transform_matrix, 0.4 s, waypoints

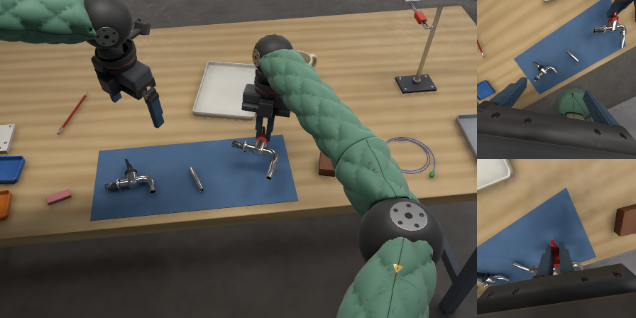R 876 254 78, -19 -3 -98, 39 -92 -5, 12. L 643 408 265, 12 1 -99, -6 -100 -2, 110. Camera 184 -169 891, 54 39 -74, 57 -82 -2
right matrix: 0.900 0.391 -0.192 0.876 0.394 -0.919 -0.027 0.254 -0.187 -0.052 -0.981 0.078; gripper: 0.012
left matrix: 0.991 -0.061 0.115 0.643 -0.063 -0.998 0.015 0.408 0.114 -0.022 -0.993 0.265; gripper: 0.110

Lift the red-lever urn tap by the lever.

right matrix: 0.980 0.039 -0.194 0.840 0.048 -0.998 0.038 0.286 -0.193 -0.046 -0.980 0.126; gripper: 0.000
left matrix: 0.958 -0.137 0.251 0.669 -0.141 -0.990 0.000 0.325 0.248 -0.035 -0.968 0.225
